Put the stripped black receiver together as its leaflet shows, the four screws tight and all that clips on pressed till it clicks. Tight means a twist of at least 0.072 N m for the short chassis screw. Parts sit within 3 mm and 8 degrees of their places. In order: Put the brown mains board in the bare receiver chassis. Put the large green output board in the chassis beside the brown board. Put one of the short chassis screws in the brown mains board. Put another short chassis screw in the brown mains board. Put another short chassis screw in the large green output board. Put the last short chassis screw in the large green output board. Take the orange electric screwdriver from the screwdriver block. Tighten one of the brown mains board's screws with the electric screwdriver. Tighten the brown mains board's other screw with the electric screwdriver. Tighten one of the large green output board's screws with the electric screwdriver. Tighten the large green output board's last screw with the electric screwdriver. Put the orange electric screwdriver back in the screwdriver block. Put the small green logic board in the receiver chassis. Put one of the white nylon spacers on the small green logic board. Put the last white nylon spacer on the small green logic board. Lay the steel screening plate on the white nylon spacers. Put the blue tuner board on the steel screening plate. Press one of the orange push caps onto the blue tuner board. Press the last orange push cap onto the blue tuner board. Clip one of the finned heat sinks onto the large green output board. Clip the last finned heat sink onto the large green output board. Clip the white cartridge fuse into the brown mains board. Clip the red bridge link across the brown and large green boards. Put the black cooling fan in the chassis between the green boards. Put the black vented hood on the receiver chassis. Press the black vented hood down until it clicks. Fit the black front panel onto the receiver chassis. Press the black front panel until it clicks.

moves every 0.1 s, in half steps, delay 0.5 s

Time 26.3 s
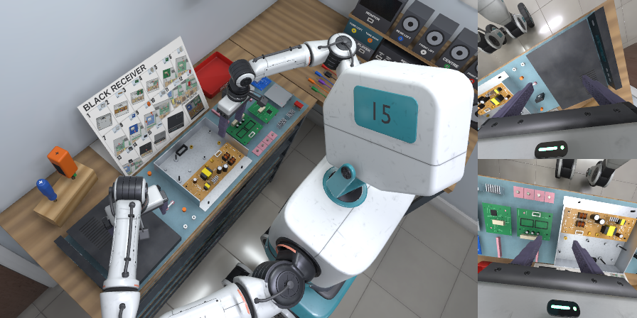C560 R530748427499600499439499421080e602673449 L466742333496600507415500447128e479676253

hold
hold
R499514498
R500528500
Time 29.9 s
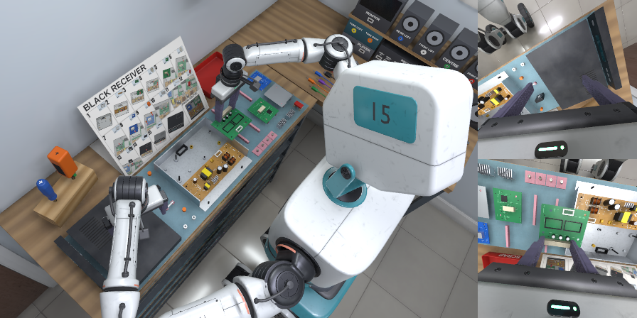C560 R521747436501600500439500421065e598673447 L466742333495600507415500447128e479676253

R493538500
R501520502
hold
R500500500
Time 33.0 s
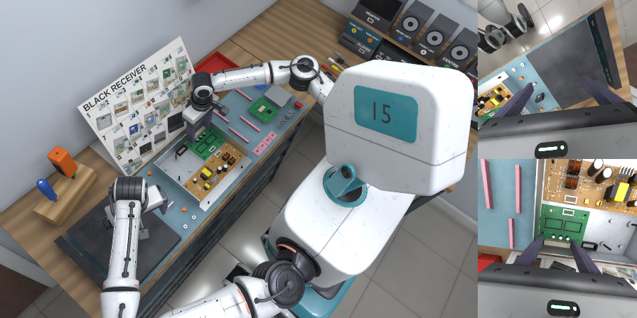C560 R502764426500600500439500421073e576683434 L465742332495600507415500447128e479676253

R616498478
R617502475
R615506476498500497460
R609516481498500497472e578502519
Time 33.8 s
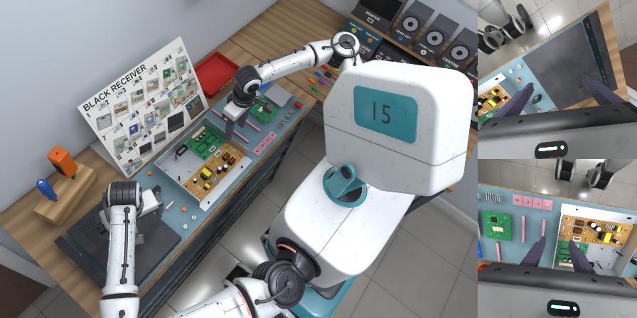C560 R536748419499600500439500421048e605671449 L464742330496600507415500447128e480677251

R502508499
R500502500
hold
hold
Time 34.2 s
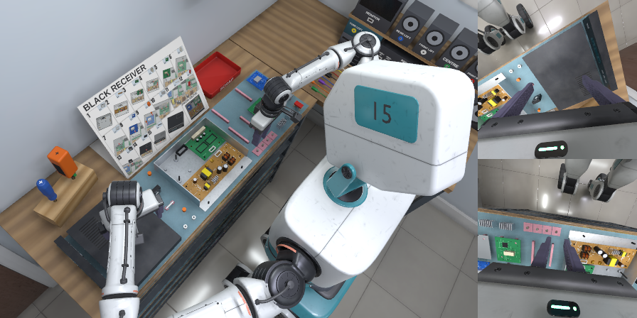C560 R556753415499600500439499421033e620673453 L464742330495600507415500447128e480676251

hold
R500516500
R500534500
R498548501
R498552501
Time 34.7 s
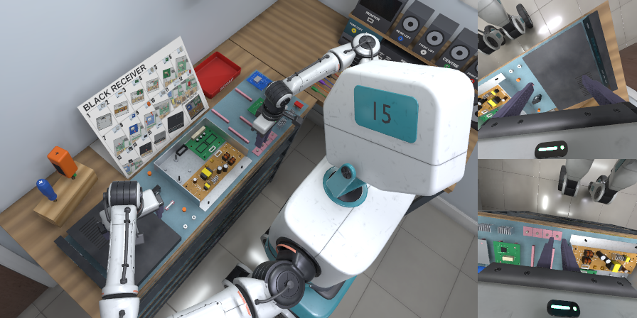C560 R557755415500600500439500421020e621674453 L464742330495600507415500447128e480676251

R500544500
R500528500
R500512500
hold
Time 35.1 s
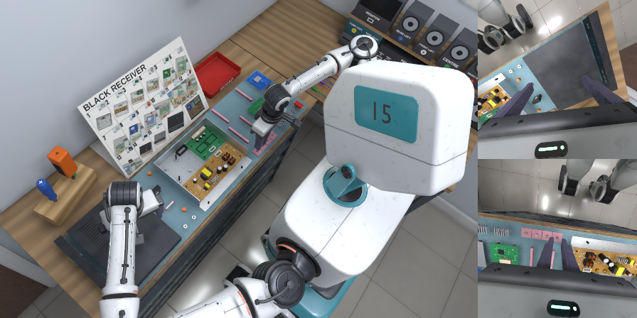C560 R557760415500600500439500421020e620676453 L464742330495600507415500447128e480676251

hold
R502500499500500500480
hold
hold
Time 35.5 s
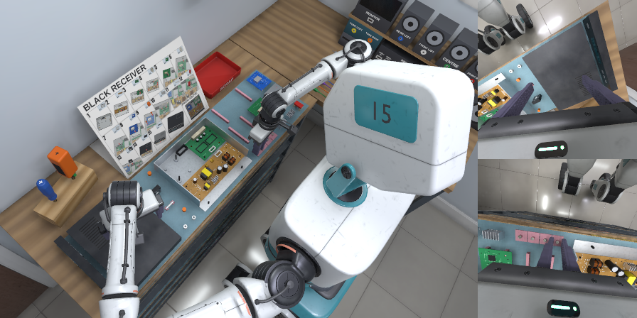C560 R557769415500600500439500421020e618680453 L464742330495600507415500447128e480676251

hold
hold
hold
hold
hold
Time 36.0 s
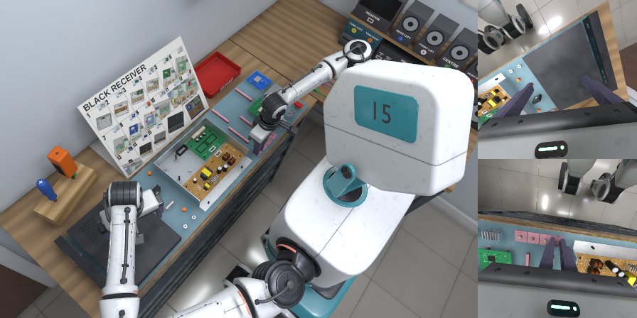C560 R557769415500600500439500421008e619681453 L464742330495600507415500447128e480676251

R500478500
R498452501e506472498
R496422498e508458497
R490408488e496454493
R463424464502500499500
R434452438
R417478422
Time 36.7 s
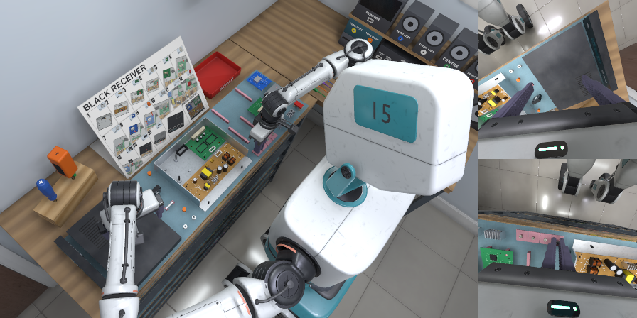C560 R557765415500600500439500421008e619680453 L464742330495600507415500447128e480676251

R414492417
R416500416e394492449
R414502417e401494442
R412500418e406502434
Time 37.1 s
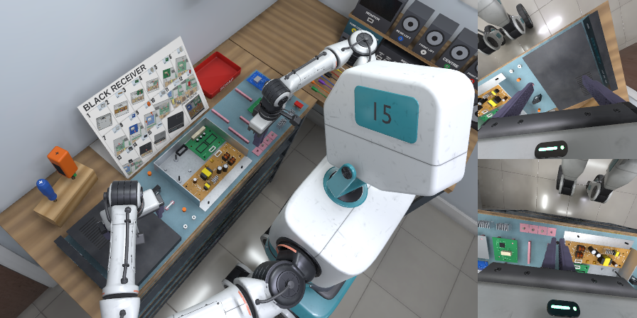C560 R551748410500600500439500421008e616671452 L464742330495600507415500447128e480677251

R412502418e415506431
R413510420
R418524424
R440552443
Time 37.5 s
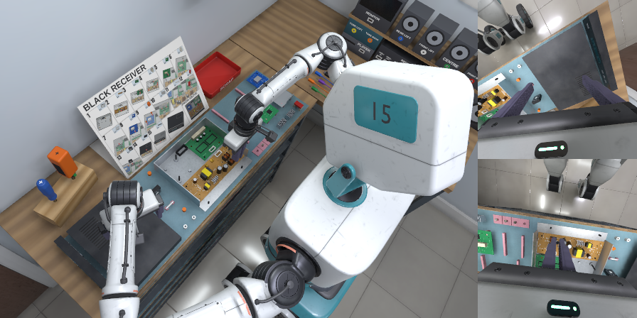C560 R533747391501600501439501421008e590668442 L464742330495600507415500447128e480677251

R462574467
R482568487
R494550499e494522494
R498526501
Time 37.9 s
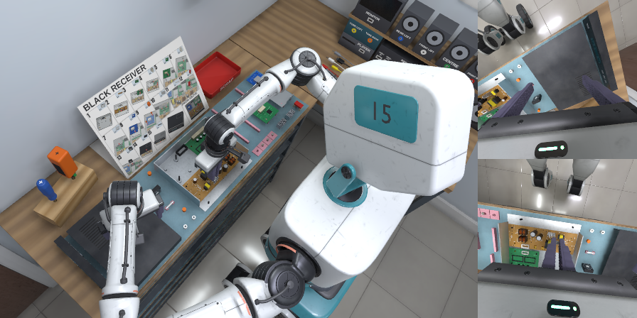C560 R514748373501600500439501421008e570669426 L464742329495600507415500447128e480676251

hold
hold
hold
hold
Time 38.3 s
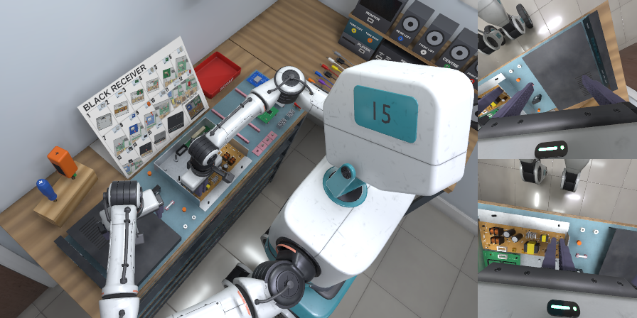C560 R507761367500600500439501421008e561678416 L464742330495600507415500447128e480676251

R499508503
R499514503
R501514502
R500510500
R500510500
R500510500
